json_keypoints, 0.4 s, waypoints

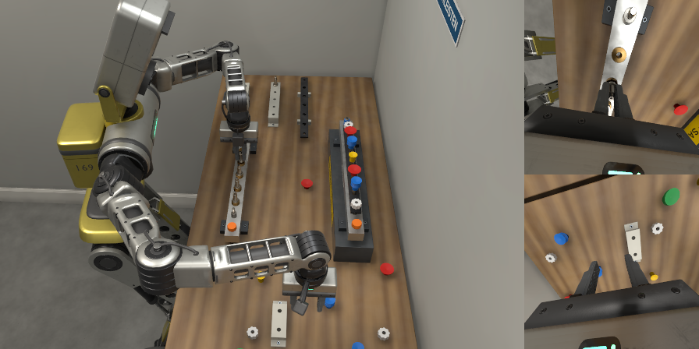R 469 -458 132, 0 1 -100, -99 11 0, 46. L 332 99 80, 0 0 -100, 99 -12 0, 10. Base. Camera 354 -1013 1113, 3 70 -71, 100 -5 -2
{"right": {"points": [468.8, -458.6, 252.1, 501.6, -461.8, 132.0, 435.8, -454.2, 132.1]}, "left": {"points": [331.9, 98.8, 200.1, 346.6, 97.1, 80.1, 316.6, 100.6, 80.2]}, "base": [0.0, 0.0, 0.000]}

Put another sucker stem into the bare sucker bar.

{"right": {"points": [468.7, -458.5, 252.2, 501.4, -461.7, 132.2, 435.6, -454.1, 132.3]}, "left": {"points": [332.0, 98.8, 195.8, 353.2, 96.3, 75.8, 310.3, 101.3, 75.9]}}
